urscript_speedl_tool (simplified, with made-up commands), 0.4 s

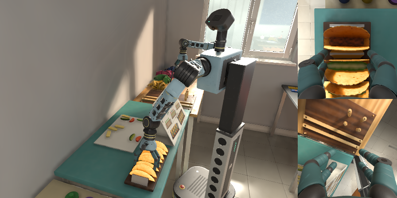R 287 481 1675, 0 100 0, 100 0 8, 53, tips 19 -35 131, 19 35 131, -19 35 131, -19 -35 131. L -7 736 798, -11 94 -32, -94 0 34, 92, tips 19 55 132, 19 -53 132, -19 -60 131, -19 59 130. Base. Camera 1629, 0 42 91, 100 -1 0

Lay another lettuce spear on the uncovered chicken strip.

right: speedl(in_tool([0.000, 0.000, 0.000, 0.00, 0.00, 0.00]), a=5)
right: rq_move(133)
right: set_thumb([0.000, 0.000, 0.000])
right: set_index([0.000, 0.000, 0.000])
right: set_middle([0.000, 0.000, 0.000])
right: set_ring([0.000, 0.000, 0.000])
left: speedl(in_tool([-0.002, -0.001, 0.000, 0.00, 0.00, 0.00]), a=5)
left: rq_move(46)
left: set_thumb([0.000, 0.000, 0.000])
left: set_index([0.000, 0.000, 0.000])
left: set_middle([0.000, 0.000, 0.000])
left: set_ring([0.000, 0.000, 0.000])
set_base([0.000, 0.000, 0.000])
